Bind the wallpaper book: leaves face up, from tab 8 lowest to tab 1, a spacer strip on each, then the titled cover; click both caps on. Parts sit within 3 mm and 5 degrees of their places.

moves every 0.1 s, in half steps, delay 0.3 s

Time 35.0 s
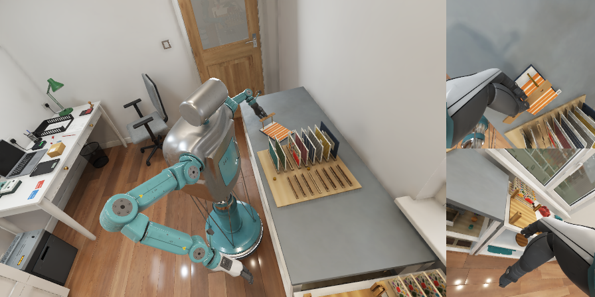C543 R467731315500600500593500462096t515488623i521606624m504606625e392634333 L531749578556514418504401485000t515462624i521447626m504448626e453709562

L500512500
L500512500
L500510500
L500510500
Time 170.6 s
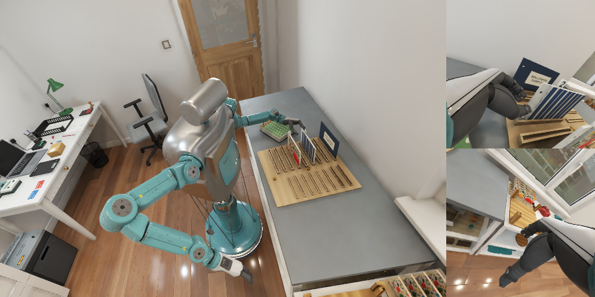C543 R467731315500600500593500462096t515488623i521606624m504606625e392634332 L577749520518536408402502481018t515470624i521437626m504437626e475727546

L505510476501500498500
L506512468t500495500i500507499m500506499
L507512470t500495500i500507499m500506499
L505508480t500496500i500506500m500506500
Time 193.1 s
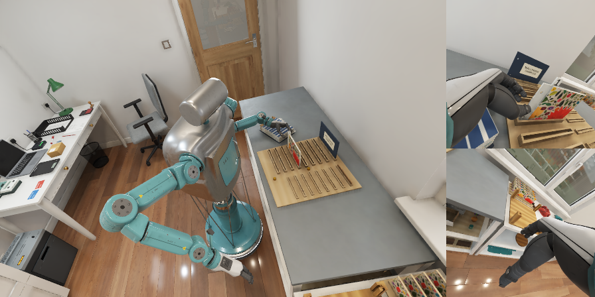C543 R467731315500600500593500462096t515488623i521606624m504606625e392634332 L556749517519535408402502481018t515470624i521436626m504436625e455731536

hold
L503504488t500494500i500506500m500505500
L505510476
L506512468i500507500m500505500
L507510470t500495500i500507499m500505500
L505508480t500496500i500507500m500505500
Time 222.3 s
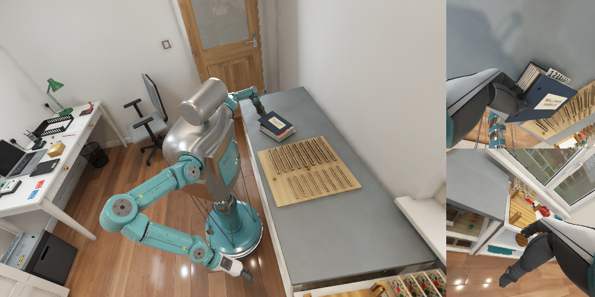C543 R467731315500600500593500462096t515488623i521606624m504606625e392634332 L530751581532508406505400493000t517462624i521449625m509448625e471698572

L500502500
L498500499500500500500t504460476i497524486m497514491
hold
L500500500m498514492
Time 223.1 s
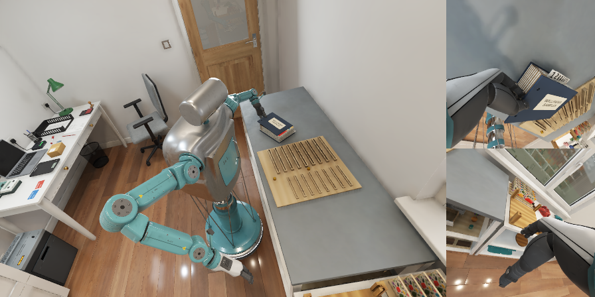C543 R467731315500600500593500462096t515488623i521606624m504606625e392634332 L530752580533504406502400497000t515461624i521448625m504448625e474699571

Lt499501500i499500500m497500500
Lt499501500i499499500m499499500
Lt500501499i499498499m499498499
Lt500502499i500497499m499497499
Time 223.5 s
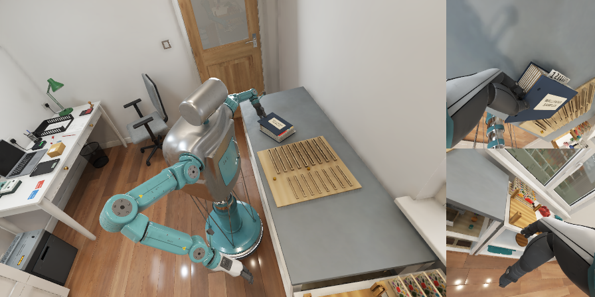C543 R467731315500600500593500462096t515488623i521606624m504606625e392634332 L530752580532504405502400497002t515464625i522447626m503447625e474699571

Lt500505500i500493500m500492500
Lt500504500m501493500
Lt500501501m502496501
Lt500499500
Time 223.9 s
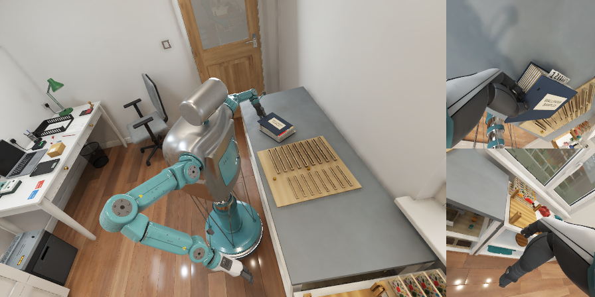C543 R467731315500600500593500462096t515488623i521606624m504606625e392634332 L530752580532504405502400497008t515466624i521444625m502443624e474699571

hold
L500498500
hold
L499498502
L496498505
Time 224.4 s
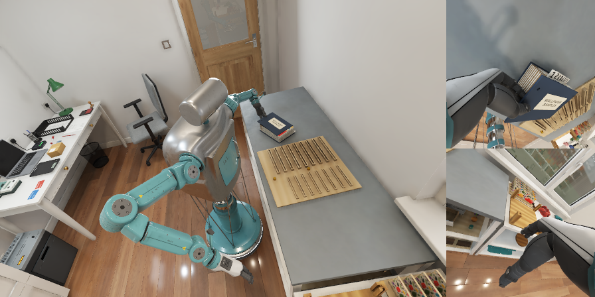C543 R467731315500600500593500462096t515488623i521606624m504606625e392634332 L530752580532504405502400497013t515467624i522439625m504439625e474699571

L492498512
L488498516
L484498521
L483494518
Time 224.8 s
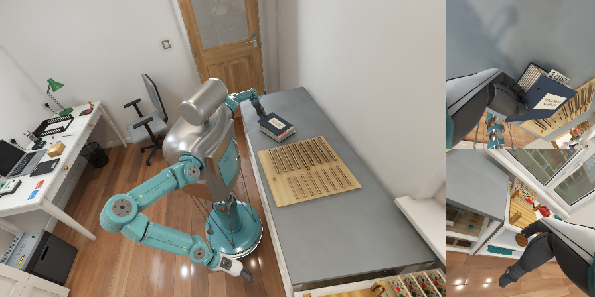C543 R467731315500600500593500462096t515488623i521606624m504606625e392634332 L530752581533504406502400497013t515467624i522439625m504439625e475699571

L485484513
L490478507
L496480498
L500486496
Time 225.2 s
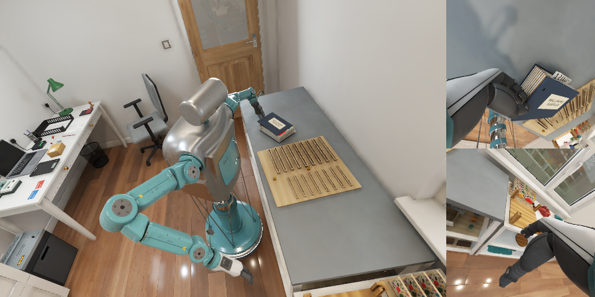C543 R467731315500600500593500462096t515488623i521606624m504606625e392634332 L526751585533504406502400497013t515467624i522439625m504439625e476697572

hold
L501498498
hold
hold
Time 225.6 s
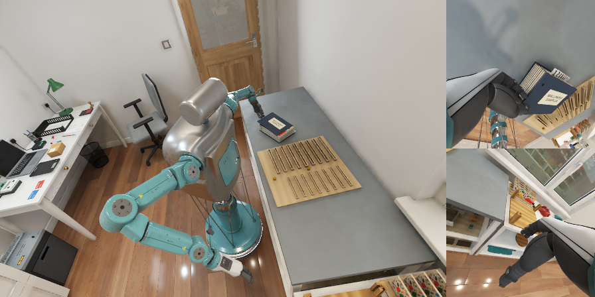C543 R467731315500600500593500462096t515488623i521606624m504606625e392634332 L526747585532504405502400497013t515467624i522439625m504439625e473696572

hold
L501500498
L503500495
L504500491
L508502488
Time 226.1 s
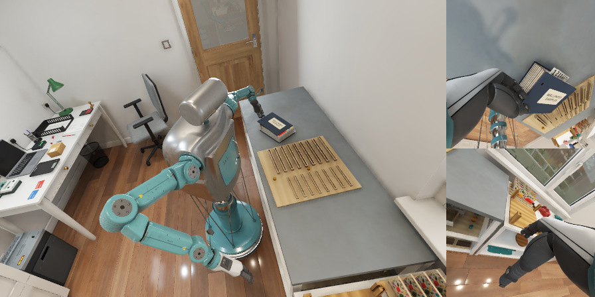C543 R467731315500600500593500462096t515488623i521606624m504606625e392634332 L526747585532504405502400497013t515467624i522439625m504439625e472696572

L509502489
L509502489
L509502491i499500500
L505500494
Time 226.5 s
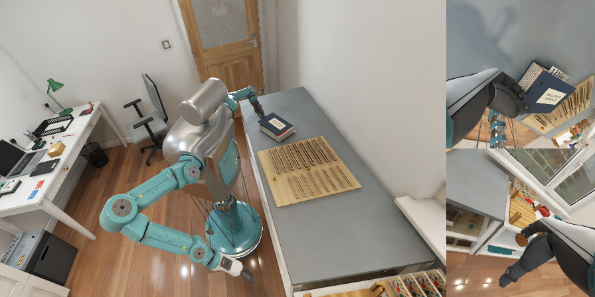C543 R467731315500600500593500462096t515488623i521606624m504606625e392634332 L527747583532504405502400497013t515467624i521440625m504439625e471697572

L504500495
hold
hold
hold
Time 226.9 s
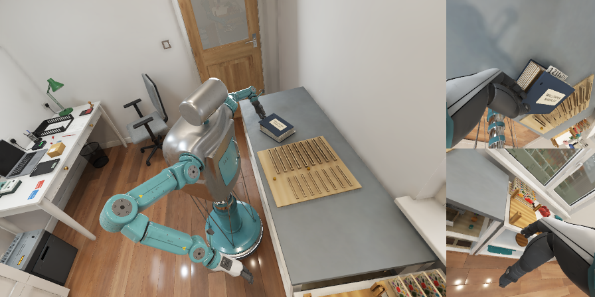C543 R467731315500600500593500462096t515488623i521606624m504606625e392634332 L528747581532504405502400497012t515467624i521440625m504439625e470697572

L496498505i501499501
L493494510
L492490512
L493488510i500501500
hold
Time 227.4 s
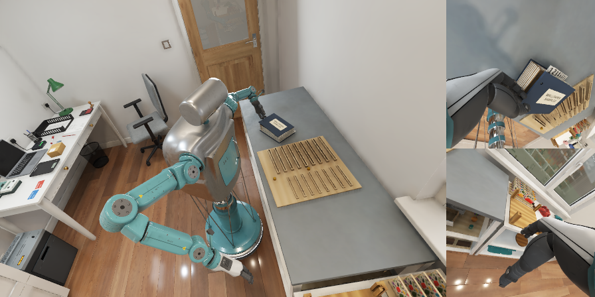C543 R467731315500600500593500462096t515488623i521606624m504606625e392634332 L528747582533504406502400497013t515467624i521439626m504439625e470697572

L499496502
hold
L500500500
hold
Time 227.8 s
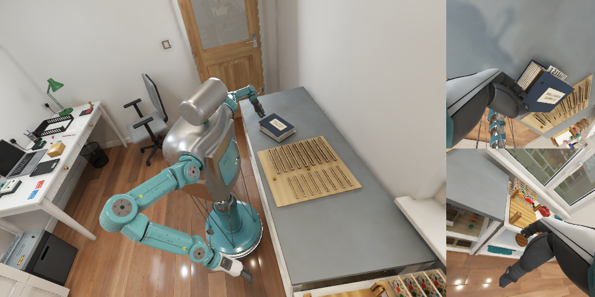C543 R467731315500600500593500462096t515488623i521606624m504606625e392634332 L527745583532504405502400497012t515467624i521440626m504439625e470696572

hold
L503492499501502498500
L506484496504506495500
L512480488508514488500
L517480482513522482500
L525480474518530475500
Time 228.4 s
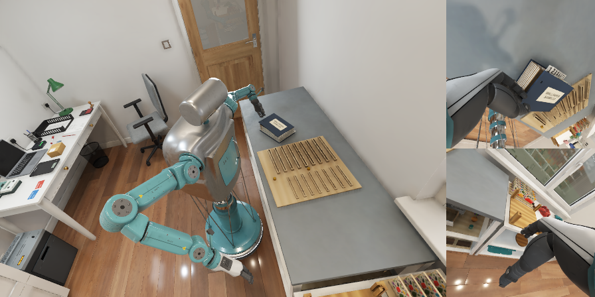C543 R467731315500600500593500462096t515488623i521606624m504606625e392634332 L528743583531504405500400495012t515467624i521440626m504439625e470695573

L531482470522536471500
L536484466523540469500
L535486463524540467500e503492503
L535490463524540467500
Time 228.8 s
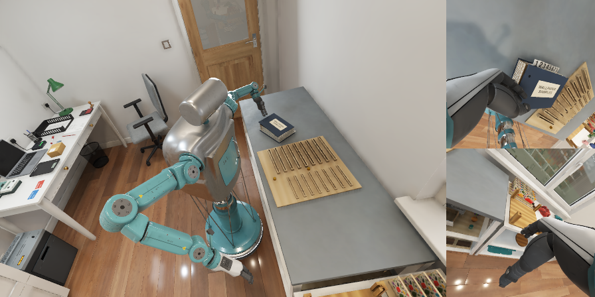C543 R467731315500600500593500462096t515488623i521606624m504606625e392634332 L532740578512513402482403485012t515467624i521440626m504439625e469695573

L533492462524540467500
L534494460524540467500
L533496458522540466500
L532500455522540466500
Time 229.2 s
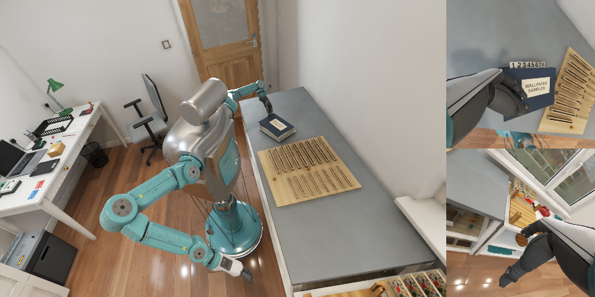C543 R467731315500600500593500462096t515488623i521606624m504606625e392634332 L538738570488531406454414478012t515467624i521440626m504439625e471694573

L532502455524540467500
L529502456524540467500
L529504456522540466500
L527506455522540466500
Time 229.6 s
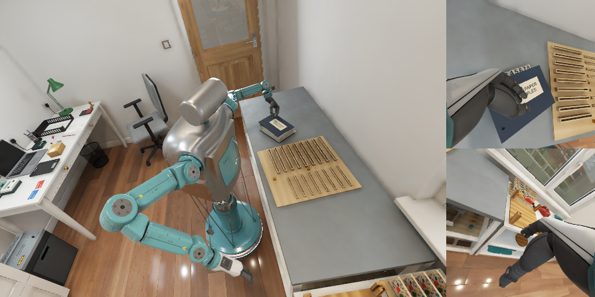C543 R467731315500600500593500462096t515488623i521606624m504606625e392634332 L544739561471551419429432482012t515467624i521440626m504439625e472695573

L528508453524540467500
L528508453524540467500
L525508454522542466500e509500500
L524510454522542466500
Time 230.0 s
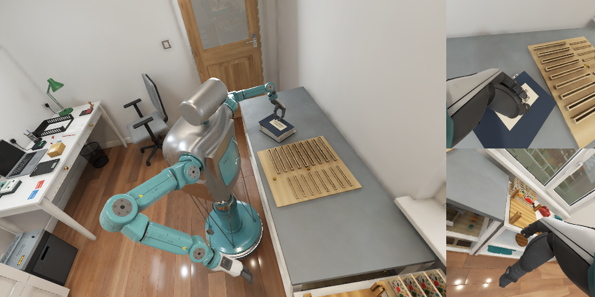C543 R467731315500600500593500462096t515488623i521606624m504606625e392634332 L550741553465572440412454497012t515467624i521440626m504439625e474696572

L523512455524540467500
L523514455522540466500
L520516456522540466500
L517518457521538468500
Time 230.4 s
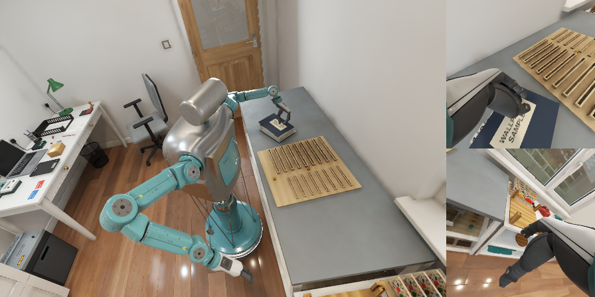C543 R467731315500600500593500462096t515488623i521606624m504606625e392634332 L556744544469588464405475519012t515467624i521440626m504439625e476697572

L517518459521538468500
L514518465520534472500
L512520470515528476500
L509520476513522482500
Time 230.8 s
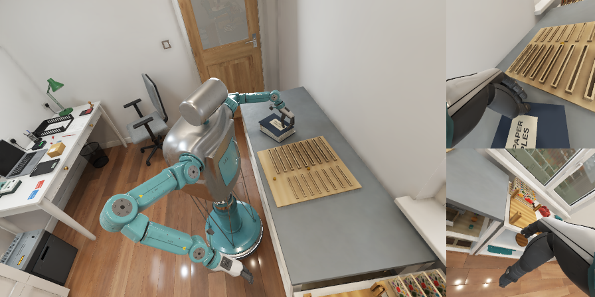C543 R467731315500600500593500462096t515488623i521606624m504606625e392634332 L560748536485598487410492543012t515467624i521440626m504439625e477698571

L507520481509518484500
L505516489507512490500
L502514496
L501508498501502498500
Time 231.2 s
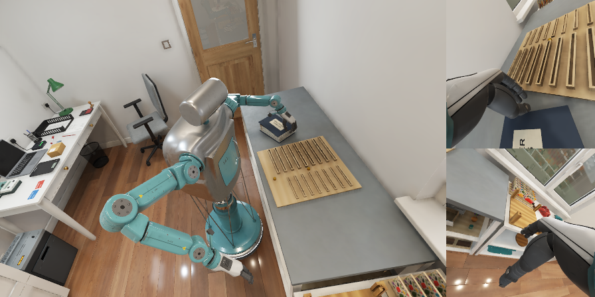C543 R467731315500600500593500462096t515488623i521606624m504606625e392634332 L563752531498600498419499558012t515467624i521440626m504439625e478699571

hold
hold
hold
hold
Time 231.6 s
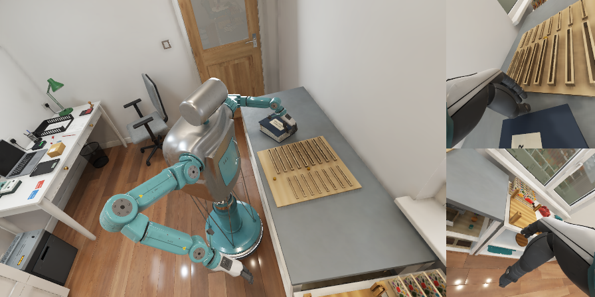C543 R467731315500600500593500462096t515488623i521606624m504606625e392634332 L563754530500600500420500561012t515467624i521440626m504439625e478700570

L498498504
L494498508
L493500510
L492500512
L492500512
L492500512
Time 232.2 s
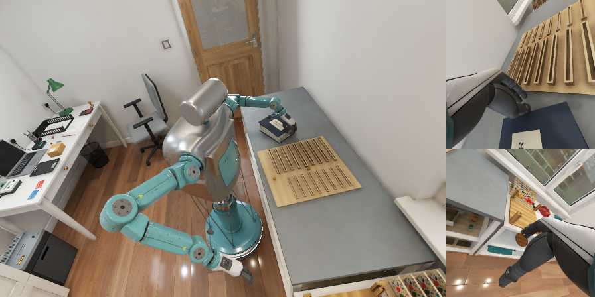C543 R467731315500600500593500462096t515488623i521606624m504606625e392634332 L562753531500600500420500560012t515466624i521440626m504439625e477700570

L494500508
L494502508
Lt500502501
L498502504t499503501
